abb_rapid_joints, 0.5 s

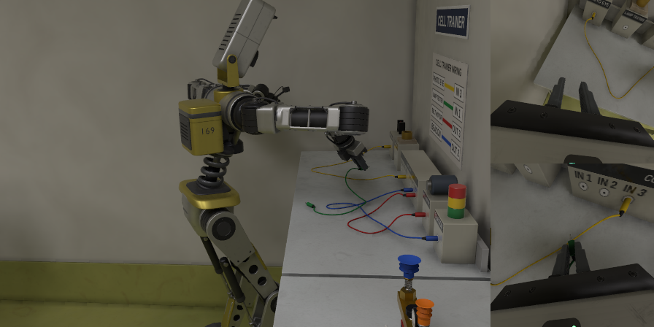R joints 93 50 -108 123 -136 63 80, 477 -156 71, 60 9 -79, 14 -99 -1, 12. L joints 74 89 -77 133 -115 47 33, 438 286 152, 68 -24 -69, -34 -94 0, 28. Torso joints 404. Base. Camera -529 -1664 600, 33 90 -27, 93 -36 -5
T_ROB_R: MoveAbsJ [92.6,49.9,-108.2,123.2,-135.8,63.4,80.1], vmax, fine, tool0;
T_ROB_R: g_MoveTo 11.8;
T_ROB_L: MoveAbsJ [74.3,89.3,-76.8,132.7,-115.0,47.2,33.0], vmax, fine, tool0;
T_ROB_L: g_MoveTo 27.8;
Set_torso [403.9];
Set_base [0.0,0.0,0.0];

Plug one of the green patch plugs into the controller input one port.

T_ROB_R: MoveAbsJ [90.2,33.7,-104.1,107.7,-133.1,78.1,97.6], vmax, fine, tool0;
T_ROB_R: g_MoveTo 0.0;
T_ROB_L: MoveAbsJ [74.3,89.3,-76.7,132.7,-115.0,47.2,33.0], vmax, fine, tool0;
